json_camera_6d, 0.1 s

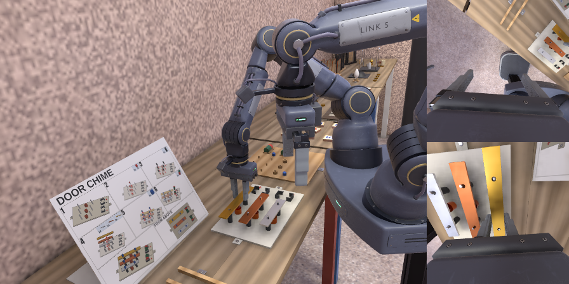R 91 177 1128, 9 92 38, -85 -12 51, 28. L 152 40 640, 9 92 38, 2 -38 92, 110. Base. Camera 651, -9 -92 -38
{"right": {"position": [0.091, 0.177, 1.128], "rotation": [-0.514, 0.374, -0.772, -0.853, -0.123, 0.508], "gripper": 0.028}, "left": {"position": [0.152, 0.040, 0.640], "rotation": [-0.996, 0.076, 0.054, 0.021, -0.381, 0.924], "gripper": 0.110}, "base": [0.000, 0.000, 0.000]}

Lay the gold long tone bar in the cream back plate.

{"right": {"position": [0.091, 0.182, 1.130], "rotation": [-0.515, 0.372, -0.773, -0.852, -0.124, 0.508], "gripper": 0.000}, "left": {"position": [0.152, 0.040, 0.640], "rotation": [-0.996, 0.077, 0.055, 0.022, -0.380, 0.925], "gripper": 0.110}, "base": [0.000, 0.000, 0.000]}
